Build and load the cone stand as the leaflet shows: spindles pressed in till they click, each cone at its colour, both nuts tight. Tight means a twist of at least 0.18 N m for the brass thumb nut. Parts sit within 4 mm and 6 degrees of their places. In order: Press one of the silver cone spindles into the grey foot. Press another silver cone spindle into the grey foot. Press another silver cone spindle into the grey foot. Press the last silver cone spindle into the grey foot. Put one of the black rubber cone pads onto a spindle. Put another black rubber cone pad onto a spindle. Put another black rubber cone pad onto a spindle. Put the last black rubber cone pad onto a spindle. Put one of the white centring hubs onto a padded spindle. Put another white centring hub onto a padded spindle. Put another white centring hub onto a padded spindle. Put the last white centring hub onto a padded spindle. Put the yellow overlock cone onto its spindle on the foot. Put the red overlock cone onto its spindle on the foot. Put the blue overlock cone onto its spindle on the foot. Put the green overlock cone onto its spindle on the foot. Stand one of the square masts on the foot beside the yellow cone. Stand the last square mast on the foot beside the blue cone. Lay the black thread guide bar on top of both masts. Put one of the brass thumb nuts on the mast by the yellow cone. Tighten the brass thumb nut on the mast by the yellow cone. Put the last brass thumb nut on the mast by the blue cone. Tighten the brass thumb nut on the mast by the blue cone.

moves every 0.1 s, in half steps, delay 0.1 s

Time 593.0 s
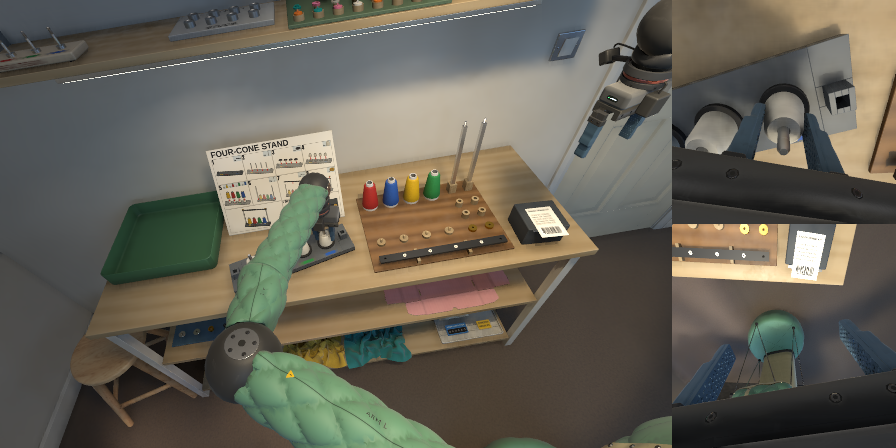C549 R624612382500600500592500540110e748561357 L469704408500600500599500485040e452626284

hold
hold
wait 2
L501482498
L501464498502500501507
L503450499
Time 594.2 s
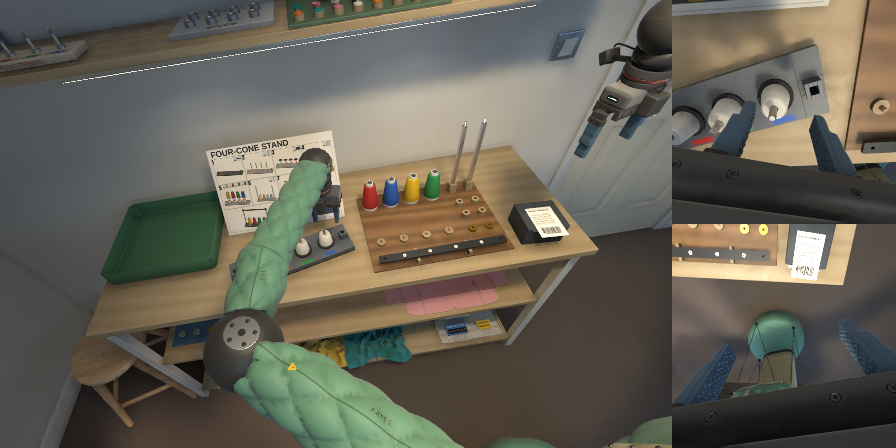C549 R624612382500600500592500540110e748561357 L475683414500600501599500485058e456616288

L576460553e550490578
L582472554500502500500e553496577
L587484553500504500500e556502577
L585492549500506500500e557506575
L586496547500510500500e560510574
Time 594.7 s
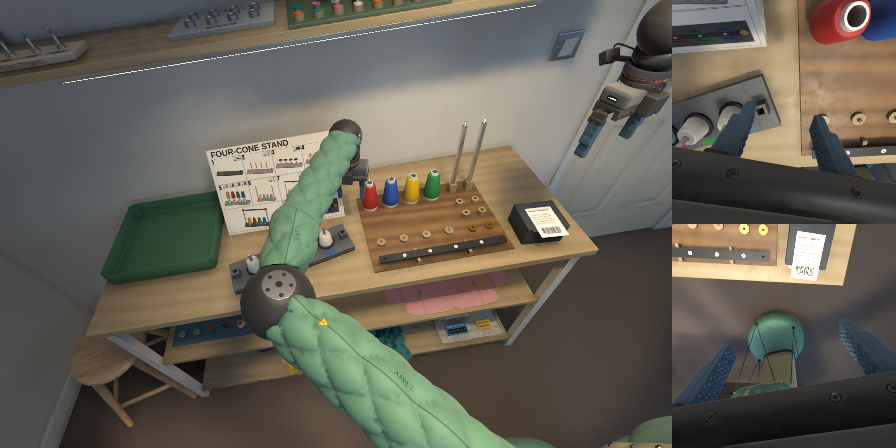C549 R624612383500600500592500540110e748561358 L495677428500600500599500483058e466613302

L585498549502512501500e562510573
L588500548502512501500e565514573
L589500549500512500500e571516574
L587504546500512500500e571520569
L589504545503512499500e572520567
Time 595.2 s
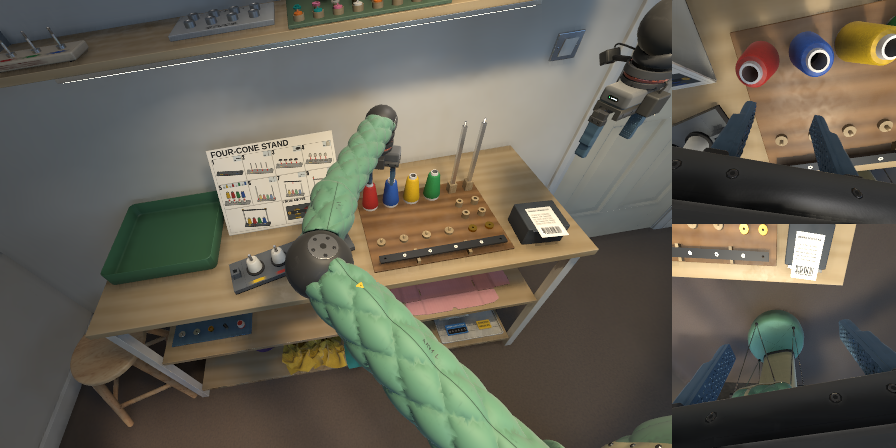C549 R624612383500600500592500540110e748561357 L522678444500600499596500471058e485614322

L586504543503510499500e574520564
L584502542500510500500e582522563
L574504536500510500500e575524555
L556506526502508501500e562522546
L533504514
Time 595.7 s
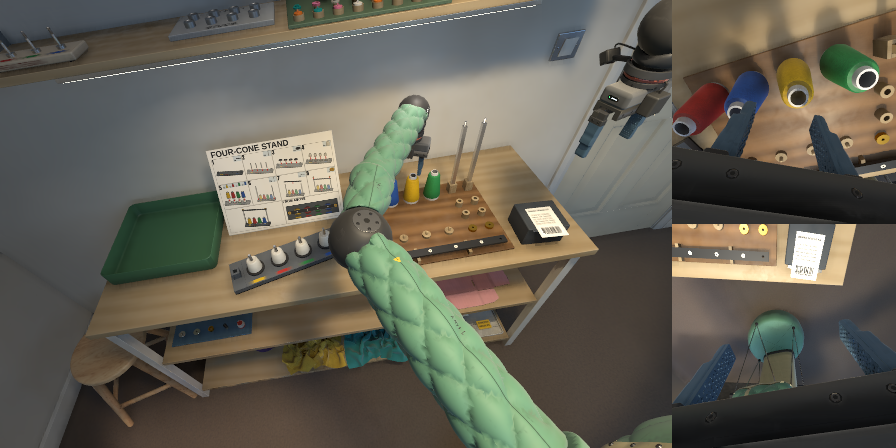C549 R624612383500600500592500540110e748561357 L542680454500600500593500463058e499616333

L514500503501502498500
L504496500
hold
hold
hold
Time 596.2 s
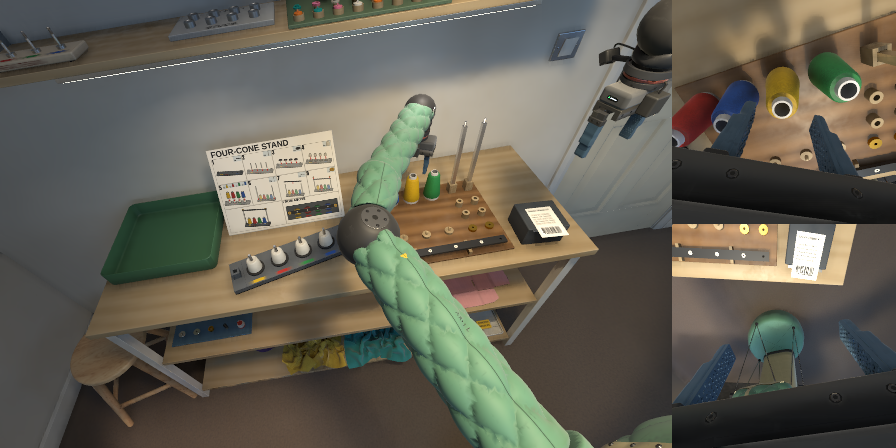C549 R624612382500600500592500540110e748561357 L546680456500600500592500461058e503617335

hold
hold
L496496495
hold
hold
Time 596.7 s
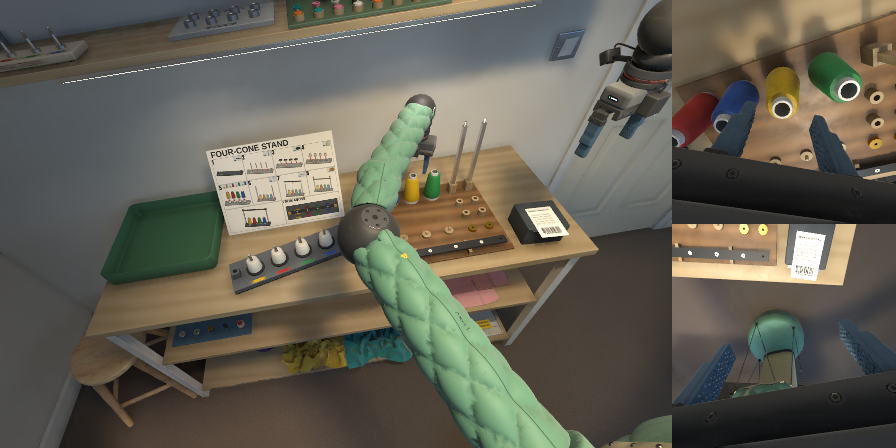C549 R624612383500600500592500540110e748561357 L546680455500600500592500461058e502617335

hold
L498514495
L498532495
L497554496
L496562498e515544515
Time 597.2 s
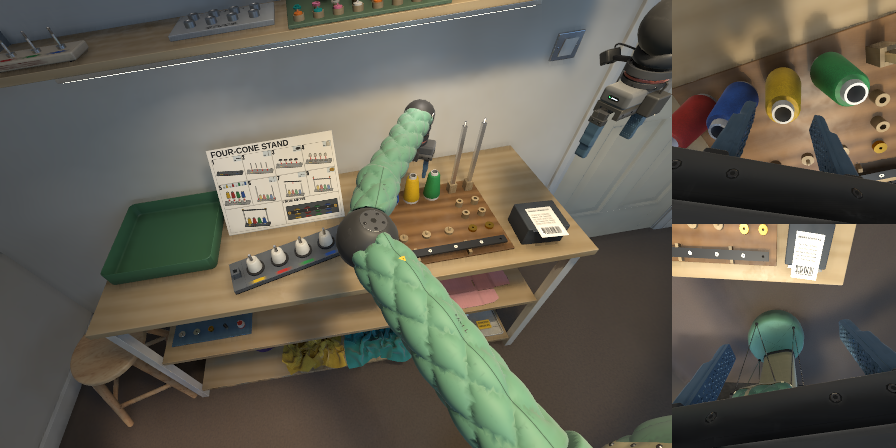C549 R624612383500600500592500540110e748561357 L545687455500600500592500461058e502621336

L497554496e516536516
L499532497
L502514496
hold
hold
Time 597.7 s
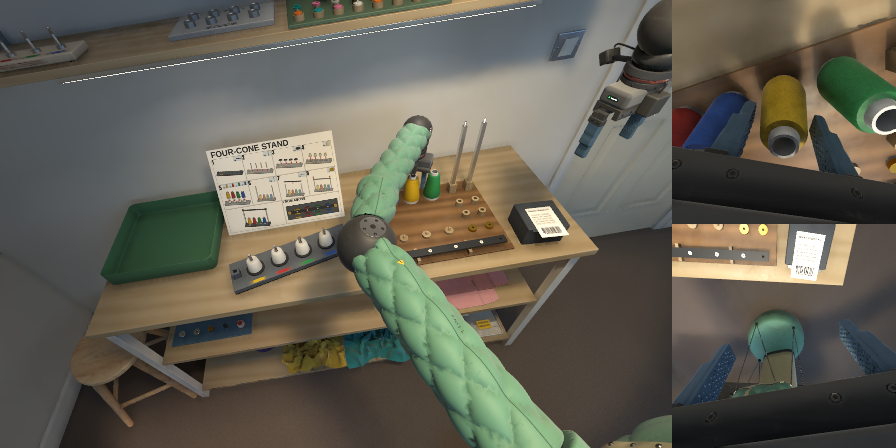C549 R624612382500600500592500540110e748561357 L545697455500600500592500461058e502625336

L499496497500500500460
L499496497500500500460
L499496497500500500460
L497496496500500500460
L497496496502500501490
L499496497502500501490
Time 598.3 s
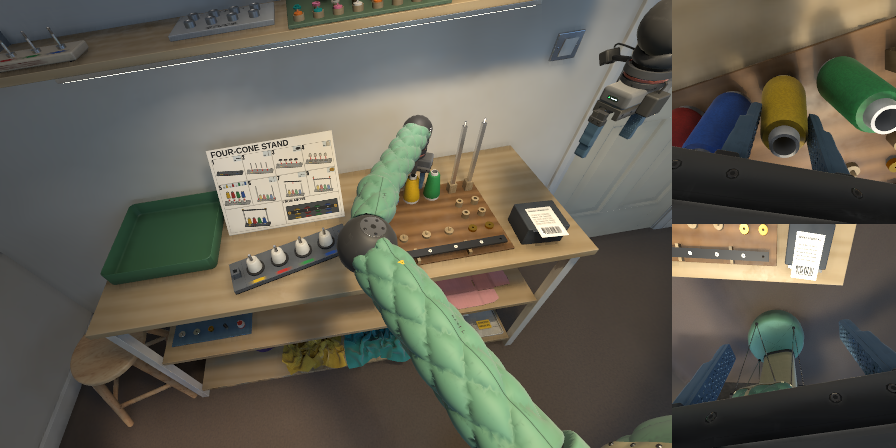C549 R624612383500600500592500540110e748561357 L545697455500600500592500461046e502625336

L499496497500500500490
hold
hold
hold
hold
L500480496
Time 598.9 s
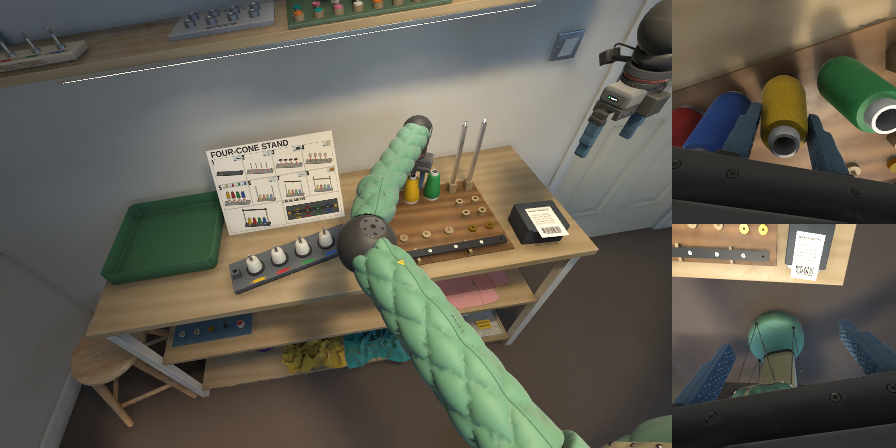C549 R624612383500600500592500540110e748561357 L545697455500600500592500461046e502625336

L499460493
L500436479
L495422463e487466486
L479420443500498500500e466460470
L464428430e451466457
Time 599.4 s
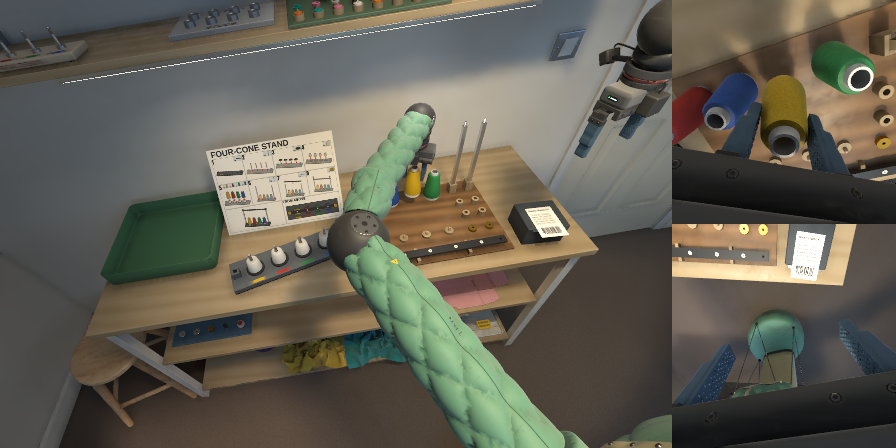C549 R624612383500600500592500540110e748561357 L544680448499600501592501462046e495615330

L442444427498492499500e443478450
L426458432498488499500e442486447
L411468437498486499500e444494448
L405474445498486499500e448498449
L402478450500486500500e452502451
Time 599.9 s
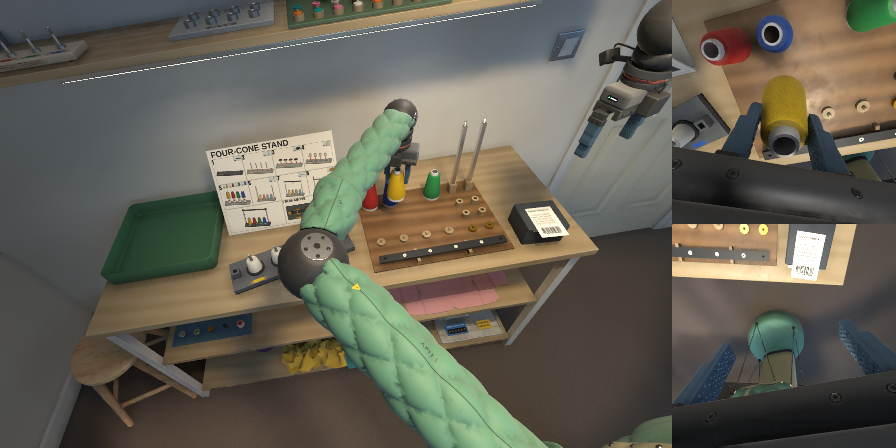C549 R624612383500600500592500540110e748561357 L523670431500600500596500471046e476608312

L403480456500488500500e460504457
L400482458500488500500e463506459
L397484459500486500500e464510457
L397486459500486500500e468510462
L399488463500486500500e474508465
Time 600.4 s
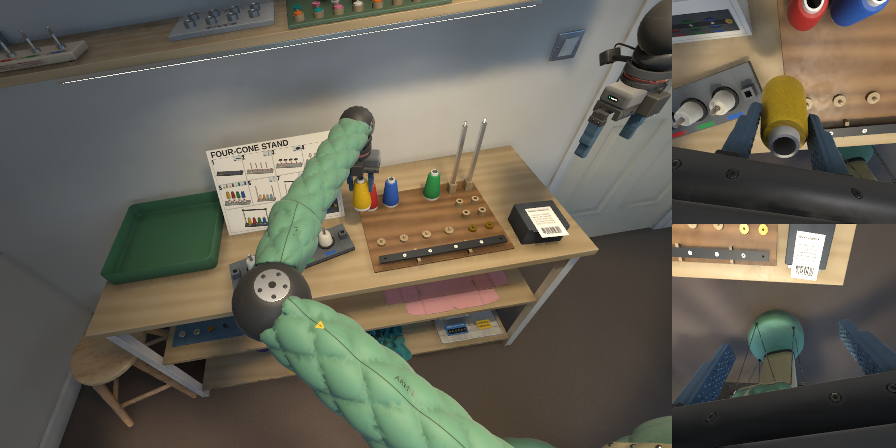C549 R624612383500600500592500540110e748561357 L498666421500600500598500482046e465607299

L398488462500486500500e474512468
L396490461499488502500e477510467
L399492463499488502500e481514473
L401492464500486500500e482514474
L399492460500486500500e482514474
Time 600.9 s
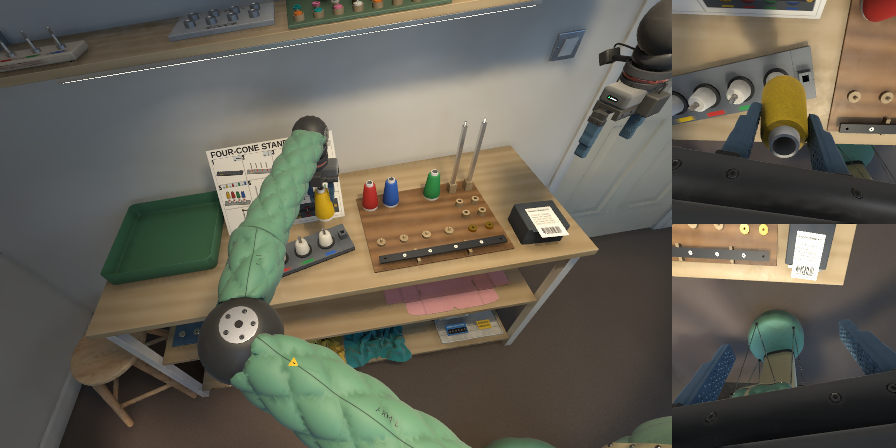C549 R624612382500600500592500540110e748561357 L469664412500600500600500495046e456608286

L400494458500488500500e484512475
L400496458e486516476
L402498455e487516479
L404504454e488518477
L405508452e488518480
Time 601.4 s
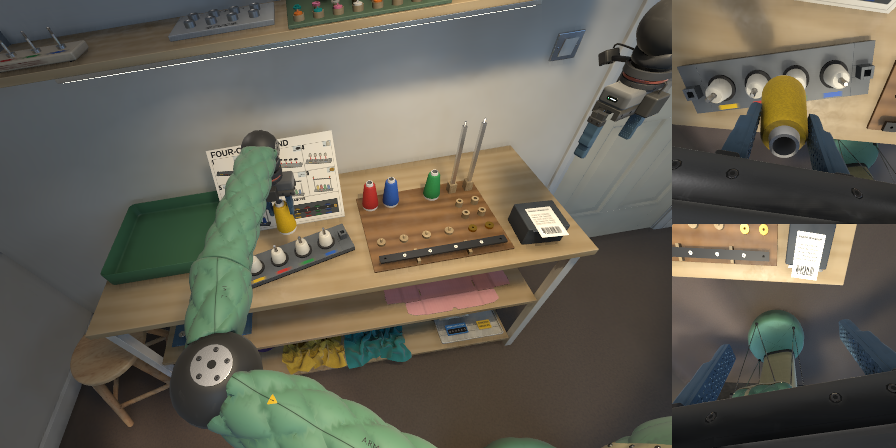C549 R623612382500600500592500540110e748561357 L438665399501600500600499502046e449611272

L407516449e487522482
L414518453e490524485
L425520458e493522492
L443518466e497516501
L466510479
